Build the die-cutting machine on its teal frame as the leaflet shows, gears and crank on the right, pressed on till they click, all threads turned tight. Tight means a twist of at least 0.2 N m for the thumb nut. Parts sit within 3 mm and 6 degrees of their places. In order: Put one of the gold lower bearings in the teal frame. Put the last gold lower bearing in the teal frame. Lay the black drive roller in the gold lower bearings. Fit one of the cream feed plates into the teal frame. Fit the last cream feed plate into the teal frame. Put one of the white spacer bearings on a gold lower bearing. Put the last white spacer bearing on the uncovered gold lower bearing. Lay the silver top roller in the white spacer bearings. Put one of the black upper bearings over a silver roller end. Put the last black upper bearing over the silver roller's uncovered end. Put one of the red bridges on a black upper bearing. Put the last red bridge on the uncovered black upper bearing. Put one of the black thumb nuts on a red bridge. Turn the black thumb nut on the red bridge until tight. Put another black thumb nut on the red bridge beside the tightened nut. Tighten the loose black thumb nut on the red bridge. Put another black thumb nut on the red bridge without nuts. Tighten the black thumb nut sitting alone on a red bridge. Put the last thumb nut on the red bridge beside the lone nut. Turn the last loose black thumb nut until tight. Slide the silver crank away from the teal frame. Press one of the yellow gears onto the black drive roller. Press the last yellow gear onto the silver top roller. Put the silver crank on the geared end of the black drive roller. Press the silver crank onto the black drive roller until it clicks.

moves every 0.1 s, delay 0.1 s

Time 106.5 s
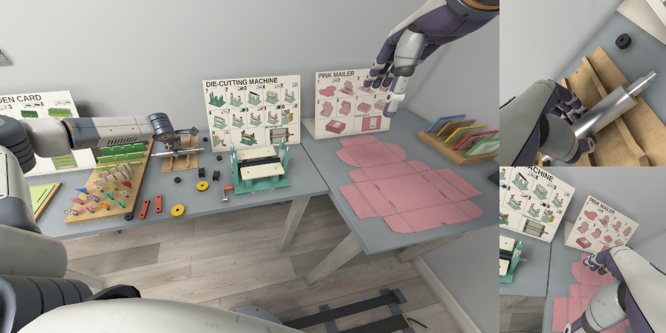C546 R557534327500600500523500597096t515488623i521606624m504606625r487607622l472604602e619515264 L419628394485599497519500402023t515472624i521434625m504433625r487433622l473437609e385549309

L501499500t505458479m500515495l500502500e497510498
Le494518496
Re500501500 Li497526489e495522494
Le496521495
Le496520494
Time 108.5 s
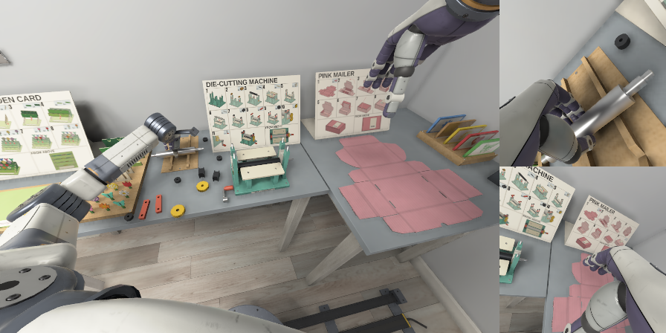C546 R557534327500600500523500597096t515488623i521606624m504606625r487607622l472604602e619515264 L419628394485599497518500402022t514471624i516435625m503434626r488434621l473439609e388588301

Le519528497
Le522528497
Le525528498
Le528527498
Le530526499
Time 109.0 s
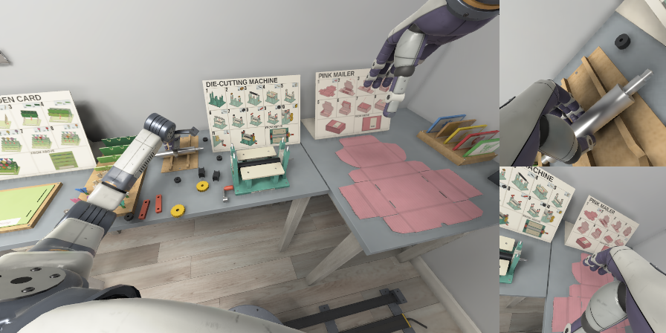C546 R557534327500600500523500597096t515488623i521606624m504606625r487607622l472604602e619515264 L419628395485599497518500402022t514471624i516435625m503434626r487434622l473439609e398603299

Le532523500
L500499499e534522501
Le535519501
Lt505458479i504528489r500506498
Le511504501
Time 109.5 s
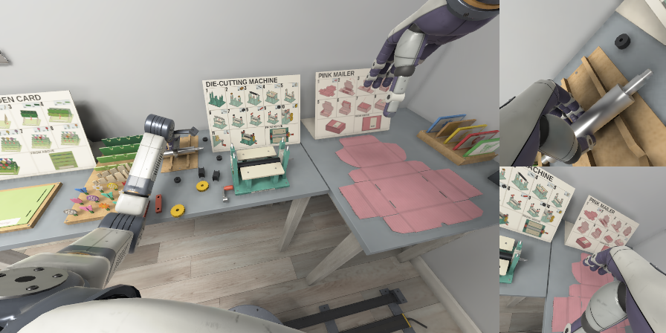C546 R557534327500600500523500597096t515488623i521606624m504606625r487607622l472604602e618516264 L419628394485599497518500402022t514471624i516435625m503434626r487434622l473439609e414614299

hold
L500498499
L500487499
L500474498500499501500
L506455490499499508500
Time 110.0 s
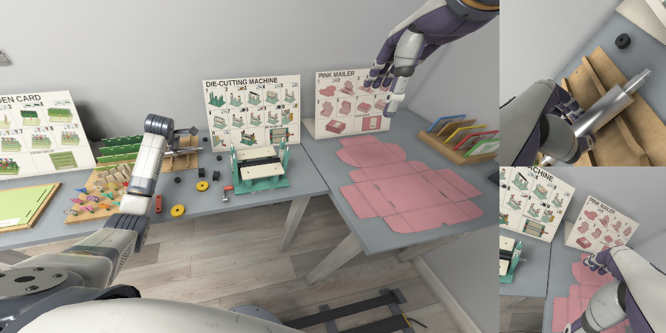C546 R557534327500600500523500597096t515488623i521606624m504606625r487607622l472604602e619515263 L419627394485599496518499402022t515471624i516434625m503434625r487435621l473439609e417615299

L515441480498500516500i504530488r500503499
L523440469496501524500
L527448462495500529500t500459478i503529488
L524462466495500526500i500527489e514495512
L518472475496500520500e546514505
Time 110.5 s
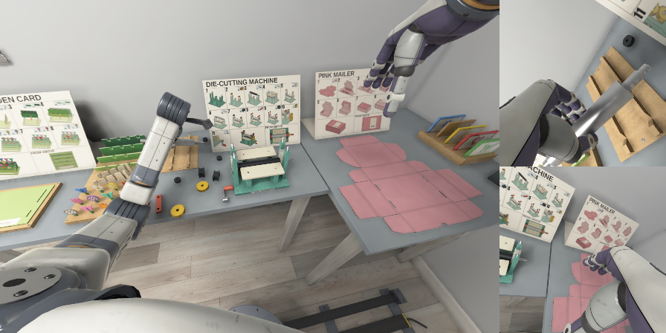C546 R557534327500600500523500597096t515488623i521606624m504606625r487607622l472604602e618516264 L426603381452587491519500402022t518471624i518434626m503435625r487436621l473439609e416609306

L514479481496500515500i502529488e559521500
L514481481496500514500e554517497
L515479479496500517500t498459478i500527489e543511496
L521475473495501524500i497523491e540510493
L527472469494501530500e535509492
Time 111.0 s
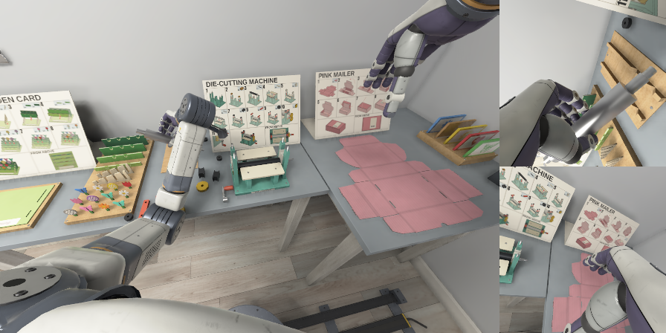C546 R557534327500600500523500597096t515488623i521606624m504606625r487607622l472604602e619516263 L432593370430570486519499402022t517472624i524435626m503434625r486435621l473439609e438615306

L532474470494501533500e525509491
L533480474493500534500e517509489
L533488479493500534500e518513482
L534493482493501535500e519515477
L534499485493501534500e508514480
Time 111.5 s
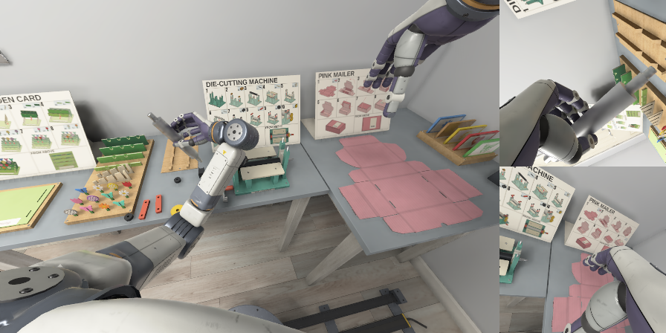C546 R557534327500600500523500597096t515488623i521606624m504606625r487607622l472604602e619515263 L445582357404520482518499402022t517471624i525435626m503434625r486434621l473439609e451620300

L534501487493500534500
L533503489494500534500
L532504490494500534500
L532504491493501533500
L532504494493500533500
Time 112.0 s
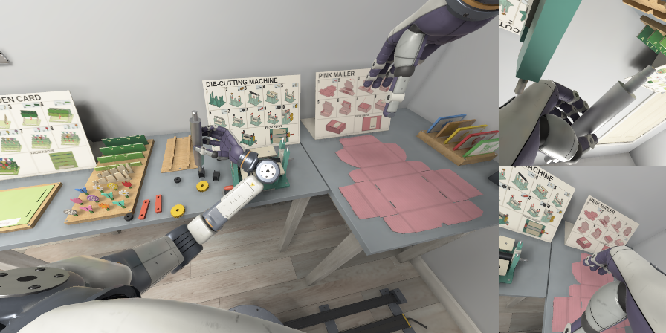C546 R557534327500600500523500597096t515488623i521606624m504606625r487607622l472604602e619516263 L462582351410460484518498402022t517471624i525435626m503434625r486434621l473439609e451625293

L534506499493501533500t505459478i495525489r502505499
L539511506493500533500t506484493i497517493m501507499r501503500l501503499
L546520514492500534500t506485493i498514494m501508498r501503500
L552529522490501535500t506483491i499516493m501510497e498496508
L506504507499499500500t508480488i500517492m501512495r500503499 B500500500
